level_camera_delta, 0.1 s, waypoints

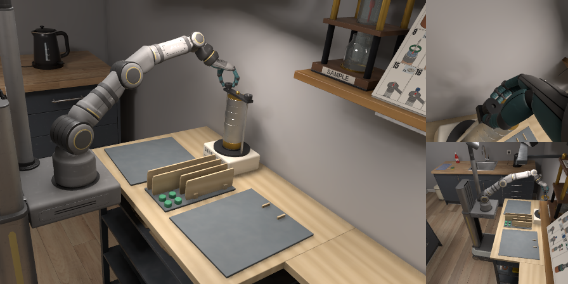R 103 489 1536, 22 96 17, 96 -18 -19, 28, tips 12 17 105, 20 58 105, 5 58 106. Base. Camera 1663, 4 44 90, 100 -8 0

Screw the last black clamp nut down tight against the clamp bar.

R499499500492463494504t500499500i500503500m500501500 B500500500
